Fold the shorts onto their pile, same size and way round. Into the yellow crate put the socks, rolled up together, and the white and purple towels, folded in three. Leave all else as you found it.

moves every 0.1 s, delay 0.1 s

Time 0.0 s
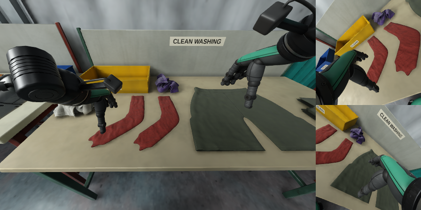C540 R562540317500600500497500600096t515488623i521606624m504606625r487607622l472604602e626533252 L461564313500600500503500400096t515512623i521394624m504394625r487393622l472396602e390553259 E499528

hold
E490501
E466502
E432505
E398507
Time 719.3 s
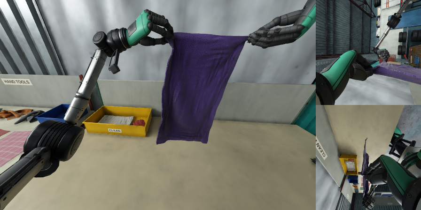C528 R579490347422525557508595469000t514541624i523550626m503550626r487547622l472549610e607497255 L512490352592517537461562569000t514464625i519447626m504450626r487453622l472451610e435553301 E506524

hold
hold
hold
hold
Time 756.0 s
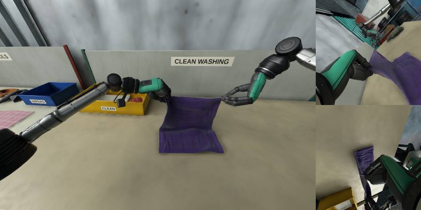C534 R576557348428553545514575436000t514541624i523550626m503550626r487547622l472549610e616533262 L511560351557578526419559500000t514464625i519447626m504450626r487453622l472451610e407556283 E506524

R501518516501502500500e494501507 L501518515498493501500
R500518518502502501500 L501519516498492501500
R500519518 L501519517498492500500
R500519519502501500500 L501519518498492500500
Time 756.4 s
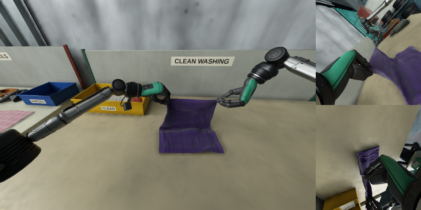C535 R576564355429551548512577437000t514541624i523550626m503550626r487547622l472549610e613533265 L511567357554579529419558491000t514464625i519447626m504450626r487453622l472451610e409557284 E506524

R500520519502502500500 L501520519497492500500
R499519519502502500500 L501519519497492500500
R500519519502502500500 L501519518498492500500
R500518519503502500500 L501518518499492500500
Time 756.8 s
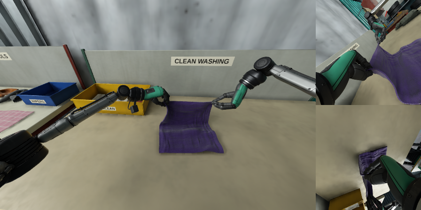C535 R576573363429550550511578438000t514541624i523550626m503550626r487547622l472549610e609536270 L511575365551580531421558480000t513464625i519447626m504450626r487453622l472451610e412560285 E506524

R500519519505502501500 L500518519499492500500e507499504
R499519519507502501500 L501518519499491501500e508498505
R500518519509502501500 L501517519499491501500e509499505
R500518519509503501500 L501518518499491500500
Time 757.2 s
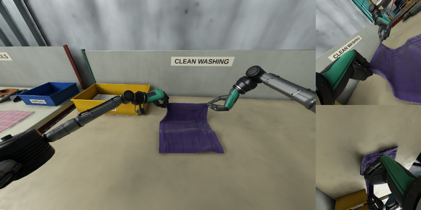C534 R576580371430545556508582444000t514541624i523550626m503550626r487547622l472549610e604540274 L511583373546581536424557470000t513464625i519447626m504450626r487453622l472451610e416560287 E506524

R499517518508503501500 L501516518499491500500
R499516516506502501500 L500515517499492500500
R500511513505501500500 L500510513500494500500
R500508509504501500500 L500508509500496501500
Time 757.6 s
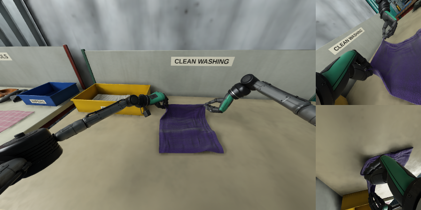C534 R576587378431538562506588452000t514541624i523550626m503550626r487547622l472549610e600544276 L511590380542582539428556460000t513464625i519448626m504450626r487453622l472451610e420561289 E506524

L500503505
R500501501 L500501502500499500500
hold
hold
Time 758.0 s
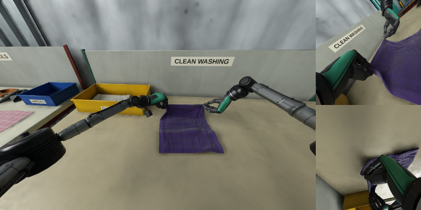C534 R576589380431536563505589455000t514541624i523550626m503550626r487547622l472549610e599545277 L511591382541582540429556458000t513464625i519448626m504450626r487452622l472451610e422561289 E506524

hold
Rt502515494i497491496m501499498r500503500l499503500 Lt503481493i501510497m500503498r500497500l500497500
Rt501500498i499504499m501509499r500511501l498512501 Lt502496497i502497499m499492499r499490500l498488501
Rt501485500i499516501m501518500r500521501l499522500 Lt502510499i501485500m500483500r499480500l499481500
Rt502481501i499518501m501515500r500516500l501521500 Lt501514499i500482499m500486499r500484500l500480500
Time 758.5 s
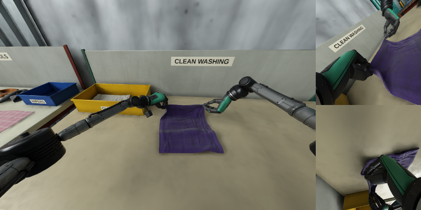C534 R576589380432536563506589455000t514541624i521552626m503553625r487550622l471552610e599545277 L511592382541582540429556458001t514464625i521447626m504448626r487449622l472447610e422561289 E506524

Rt501482501i499517499m500513500r501509499l502512499 Lt501515500i500483499m500486500r501491499l502488499
Rt500492500i500508499r500507499l501505499 Lt500507500i500492499r501493499l502493499
Ri500502499 Li500498500
Rm500501500l500501500 Lm500499500r500496500
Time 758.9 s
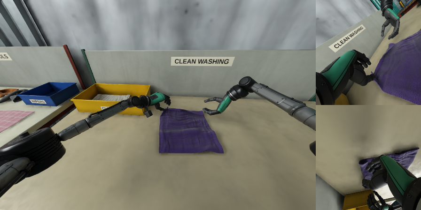C534 R576589380432536563506589455033t515523624i521571625m504570625r488567622l472572609e599545277 L511591382541582540429556458033t515477624i521429625m504430625r487433621l472428609e422561289 E506524

hold
hold
hold
hold
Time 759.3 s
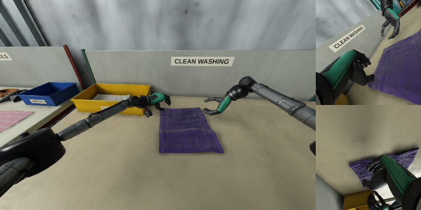C534 R576589380432536563506589455034t515522624i521571625m504571625r487571622l472573609e599545277 L511591382541582540429556458034t515478624i521429625m504429625r488429621l473427609e422561289 E506524

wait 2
R502498499 L497499499
R506497499 L493498499
R511495498 L489496500
R513494498 L487495500
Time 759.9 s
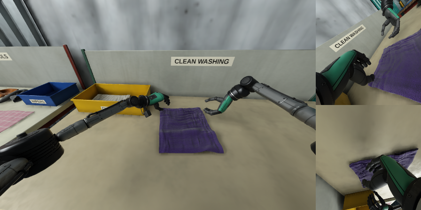C534 R577588380432536563506589455034t515522624i521571625m504571625r487571622l472573609e599545277 L510591382541582540429556458034t515478624i521429625m504429625r488429621l473427609e421561289 E506524

R514494497 L485495500
R514494497 L485496499
R513495498 L487496499
R511495498 L489496500
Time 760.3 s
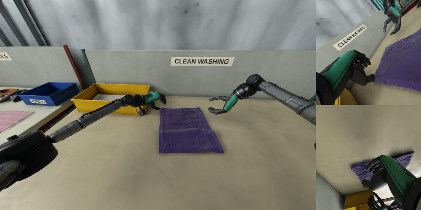C534 R583586379432536563505589455034t515522624i521571625m504571625r487571622l472573609e600544276 L504589382541582540429556458034t515478624i521429625m504429625r488429621l473427609e417561287 E506524

R507497499 L493497500
hold
hold
hold
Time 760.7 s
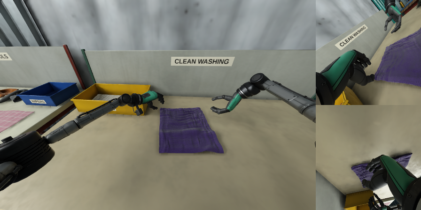C534 R586585379431536563505589455034t515522624i521571625m504571625r487571622l472573609e600543276 L501589382541582540429556458034t515478624i521429625m504429625r488429621l473427609e415561286 E506524

R500498495500498499500 L500498498499499500500
R500497490499495498500 L500497495498498499500
R501495484498492497500 L500495491498498499500e490489499
R500494480497489496500 L501494488497497499500
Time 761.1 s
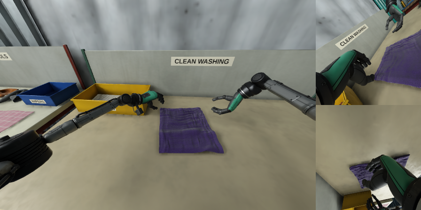C534 R585584376429538560509588454034t515522624i521571625m504571625r487571622l472573609e601543275 L501588381541582540430556456034t515478624i521429625m504429625r488429621l473427609e414560286 E506524

R501493477496487494500 L501493487496496498500
R500493475496485494500 L501492486495496497500
R500493475496485494500e508490494 L501493485495496497500
R500494476496485494500 L501493485495496498500
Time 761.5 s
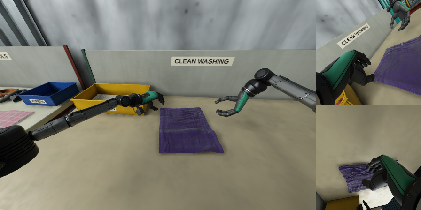C535 R585582366423546544524585453034t515522624i521571625m504571625r487571622l472573609e605541273 L502585376542583537434556449034t515478624i521429625m504429625r488429621l473427609e409555285 E506524

R500493478496485494500 L502493485495496498500
R499495479496484493500 L501494486495496498500
R498495481496484494500 L502496487495496498500
R499496483497485494500 L501497488495495498500e495501496
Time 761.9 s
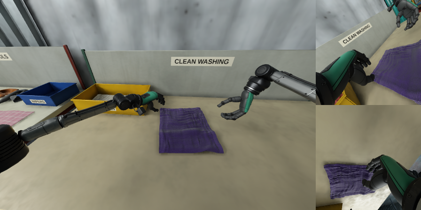C534 R585580356420556524542579456034t515522624i521571625m504571625r487571622l472573609e607538271 L503583370542584534439554442034t515478624i521429625m504429625r488429621l473427609e406552283 E506524

R498497485499486493500 L502498487496495498500
R498498487501487491500 L502498488497496499500
R498498488503487490500 L502499488497497500500
R497499488504488489500 L501500489498496501500
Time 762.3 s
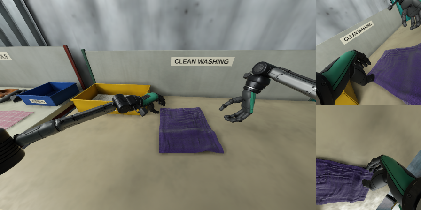C534 R585580350424564509558573465034t515522624i521571625m504571625r487571622l472573609e609536270 L503582365541585532444552436034t515478624i521429625m504429625r488429621l473427609e404554281 E506524

R497499488505488489500 L501500489498496502500
R497499489505488490500 L502500488498496502500
R497498490505488490500 L502499489498497501500
R497499490505488490500 L502501489498497501500
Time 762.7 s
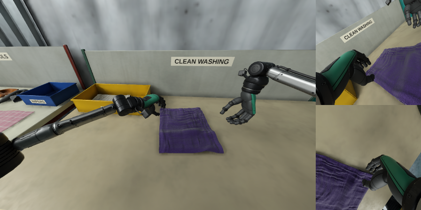C534 R584580345434575501573565481034t515522624i521571625m504571625r487571622l472573609e612535266 L504582360538587532446549431034t515478624i521429625m504429625r488429621l473427609e403556280 E506524

R496500490505488489500 L501500490499496501500
R496500490505488489500 L502499490499496501500
R496499491505488490500 L502500490498496502500
R496499492505488490500e505493493 L502500490498497502500
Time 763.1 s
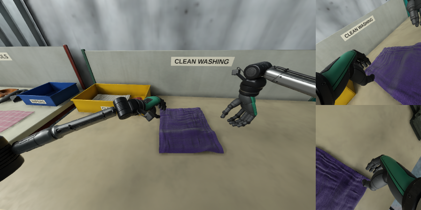C534 R583580341446584497584554499034t515522624i521571625m504571625r487571622l472573609e615533263 L504582356535588532449547428034t515478624i521429625m504429625r488429621l473427609e403558279 E506524

R496500492505488490500 L502500490498497501500
R495500491505488489500 L502500491499496501500
R495501491505489489500 L502501490499496501500
R495501492505489490500 L502501490498496502500
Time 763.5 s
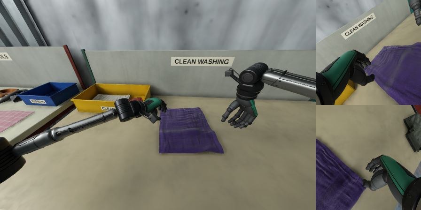C534 R582581337460592495590540518034t515522624i521571625m504571625r487571622l472573609e617532260 L505583352532589532453544424034t515478624i521429625m504429625r488429621l473427609e403559279 E506524

R495500493505488490500 L502500491498496501500
R495500492505488490500 L502500491499496501500
R494501492505488489500 L501501490499497501500
R494501492505488489500 L502500490498497502500
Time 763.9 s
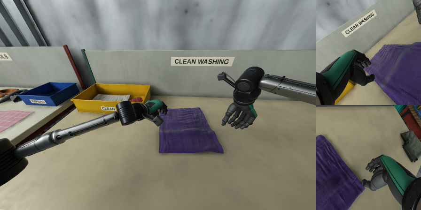C534 R580581334474597496590525535034t515522624i521571625m504571625r487571622l472573609e619531258 L506583349529590532456542420034t515478624i521429625m504429625r488429621l473427609e404560279 E506524

R494501493505488490500 L502500490498497502500
R495502492504488490500 L503501491498496501500e503499503
R495502492504488490500 L503502490498496501500
R494502492505488489500 L503501490498496501500
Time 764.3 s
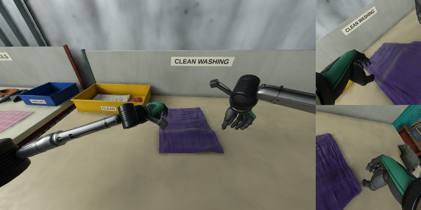C534 R579582331490599500585509551034t515522624i521571625m504571625r487571622l472573609e620531256 L507584345525592531459539417034t515478624i521429625m504429625r488429621l473427609e405560279 E506524

R494502492505489490500 L502501490498497502500
R494502492505488490500 L502501490499497502500
R495502492505488490500 L503501489499496502500
R494502492505488491500 L503502489498496501500
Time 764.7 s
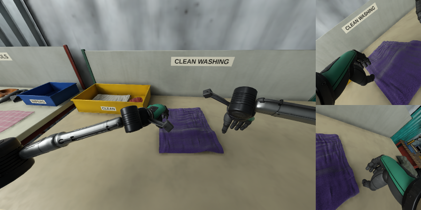C534 R577583329504600507575493565034t515522624i521571625m504571625r487571622l472573609e621532254 L508584341522593530463536415034t515478624i521429625m504429625r488429621l473427609e406561280 E506524

R494503492504486495500 L503502489498497501500
R495504492502484499500e510500482 L503503489497497501500
R495505492501484501500 L504503488497497501500
R494505492501484501500 L504504489498497501500
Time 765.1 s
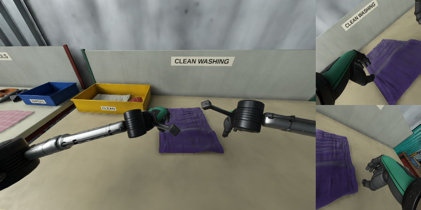C535 R575584325508599513560485578034t515522624i521571625m504571625r487571622l472573609e624532250 L509585336519594528467533412034t515478624i521429625m504429625r488429621l473427609e408562281 E506524

R493506493501483501500 L504505489498497501500
R493508493501483501500 L504507488497498501500
R493509493502484502500 L505508488497498501500
R492510493502484502500 L504509489498497501500e506502501
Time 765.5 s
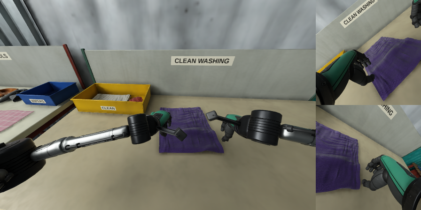C535 R572587323504599516540484590034t515522624i521571625m504571625r487571622l472573609e627533242 L510587331517595525469529409034t515478624i521429625m504429625r488429621l473427609e411564282 E506524

R491510493501484502500 L505510488498497501500
R490511493501483501500 L505510488498497500500
R491512494501483501500 L505512487497497501500
R491512494502483502500 L505511488497497501500
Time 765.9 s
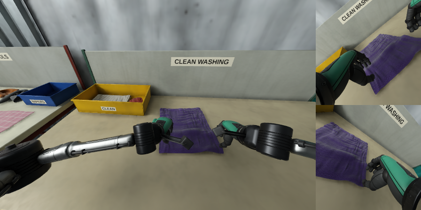C534 R568592320498598518518483597034t515522624i521571625m504571625r487571622l472573609e630536235 L512592326515596523473526407034t515478624i521429625m504429625r488429621l473427609e414566283 E506524

R490512494502484502500 L506511488497497501500
R489512494501484502500 L505511488498498501500
R490512495501485501500 L505511488498498501500
R492511496501486501500 L504510490498498500500
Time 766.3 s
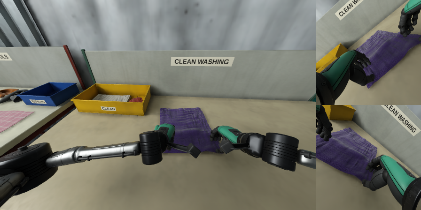C534 R563597318492598518496481598034t515522624i521571625m504571625r487571622l472573609e631537229 L515597321513597520476523406034t515478624i521429625m504429625r488429621l473427609e417570283 E506524

R494508497501489501500 L504508493498498500500
R495505498501493501500 L503506494
R497503499500496501500
hold
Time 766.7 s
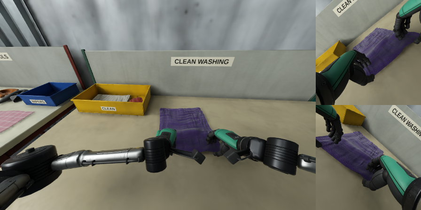C534 R561600317489598518483480596034t515522624i521571625m504571625r487571622l472573609e631538228 L516600318513598518478520405034t515478624i521429625m504429625r488429621l473427609e420572283 E506524

R500500500500500500500
hold
hold
R500501500 L500501500
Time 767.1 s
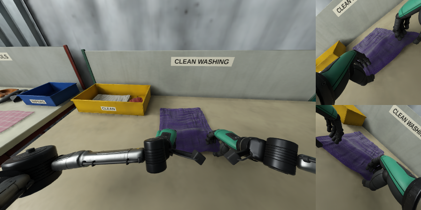C534 R561600317488598518482480596034t515522624i521571625m504571625r487571622l472573609e631538228 L516600318513598518478520405034t515478624i521429625m504429625r488429621l473427609e420572283 E506524

R500503501 L500504500
R500506501 L499507501
R499508502 L499509502
R500509502 L500510502
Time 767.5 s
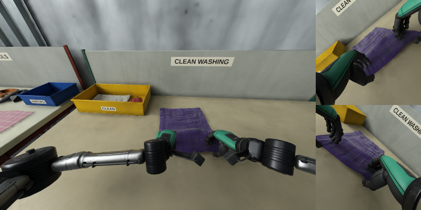C534 R561602317488598518482480596034t515522624i521571625m504571625r487571622l472573609e631539228 L516602319513598518478521405034t515478624i521429625m504429625r488429621l473427609e420573283 E506524

R500508503 L500510501e500500500
R501507502 L500507501
R500505501 L499505501
hold
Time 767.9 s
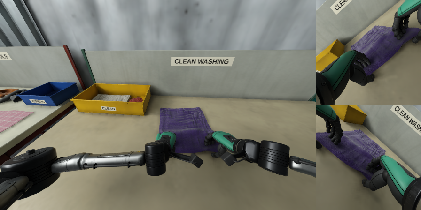C534 R561605318488598518482480596033t515523624i521571625m504571625r487571622l472573609e631539230 L516605319513598518478521405034t515478624i521429625m504429625r488429621l473427609e419573282 E506524

hold
Lt499500501
R500503501t500499501
Rt500501501i500498500m500498500r500497500l500497500 Lt499499500i500502500m500502500r500502500l500503500
R501502502503500500500t500503500i500495500m500495500r500495500l500495500 L500502502502499500500t499495500i500505500m500505500r500504500l500505500
R501502503505500501500t500504500r500495500l500495500 L500502503505499499500r500504500l500505500
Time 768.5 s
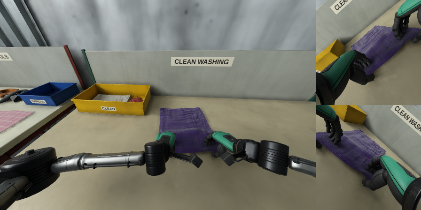C534 R561605319489598518482480596032t515523624i521570625m504571625r487571622l472573609e631539230 L516606319513598518478520405032t516476624i521429625m504429625r488429621l473427609e419573282 E506524

R501502504506500501500t500505500i500495500m500495500r500495500l500495500 L499502502506500499500i500505500m500505500r500504500l500505500
R501502503506500501500i500495500m500495500r500495500l500494500 L499501502506500499500t500496500i500505500m500505500r500504500l500505500
R501502503507500501500t499503500i500495500m500495500r500495500l500494500 L499501502506500499500t500496500i500505500m500505500r500504500l500505500
R502502503507500502500t499503500i500495500m500495500r500495500l501494500 L499502502506500498500i500505500m500505500r500504500l500505500
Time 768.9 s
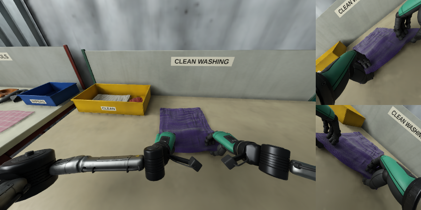C534 R561605320487596525482473595021t516529624i521564625m504564625r487564622l472566609e631540229 L516605320514596525479527406020t515471624i521436625m504435625r488435621l473434609e418574281 E506524

R502502503506500502500t499503500i500495500m500495500r500495500l501494500 L499502502506500498500t499497500i500505500m500505500r500504500l500505500
R502502503506500501500t499502500i500495500m500495500r500495500l500494500 L499502502506500499500t499496500i500505500m500505500r500504500l500505500
R501502503507500501500t499503501i500495500m500495500r500495500l500494500 L499502503506500499500i500505500m500505500r500504500l500505500
R501502503506501501500i500495500m500495500r500495500l500494500 L499502503506500499500t499496500i500506500m500506500r500504500l500505500
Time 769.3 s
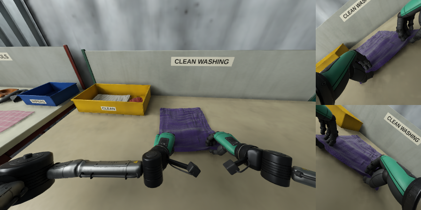C534 R561605321485593533483465592011t516533624i521558625m504559625r487558622l473558610e631541227 L515606321516593533479536409011t516467624i521441626m504441626r488440621l472440609e417575280 E506524

R501502502504501501500t499503501i500494500m500494500r500494500l500494500 L500502502504500499500t499496500i500507500m500506500r500504500l500505500
Rt499505500i500494500m500494500r500494500l500494500 Lt499495500i500507499m500506499r500504500l500505500
Rt499506499i500493498m500493499r500494500 Lt499494500i500509498m500507499r500504500l500505500
Rt499502499i500493498m500493499 Lt499498499i500506498m500507499r500505500l500505500
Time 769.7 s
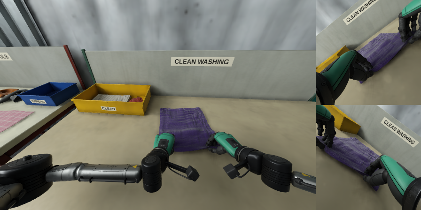C534 R561605322484591539484459590003t516535625i521554627m504554627r487552622l472551610e631542227 L515605322517591538480541411004t516465625i521446627m504446626r488444621l472446609e416575279 E506524

Rt499509498i500494498m500496498 Lt500493498i499507498m500503499r500507500
Rt500517495i499490497m501495497 Lt500484495i498511496m501505497r500506500
Rt501524492i498486495m501493496 Lt501476492i498514495m501507496
R501503501t501524491i498485494m501492496 Lt502475491i498515494
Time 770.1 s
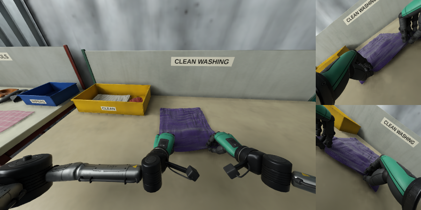C534 R561604322484591539483459590002t517536625i522552626m504552627r487548622l472548610e631542226 L515605322517591538480541411001t516464625i521447626m504448626r487451622l472451609e416575279 E506524

hold
Li499516494
Lt502477491
R501501501 L499501501
R501499502500500500500 L499499501500499500500
R501496502500499500500 L499497502
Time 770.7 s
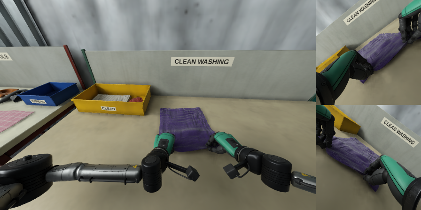C534 R561605322484591539483459590000t517537625i522552626m504552627r487548622l472548610e631542227 L515605322517591539480542411000t516462625i521447626m504449626r487452622l472451609e416575279 E506524

R501493502 L500494502500499500500
R501491503501499500500 L500491502501499500500
R501490503t500524491 L500490502501499500500
R501489503501499500500 L500489503501499500500e502495505
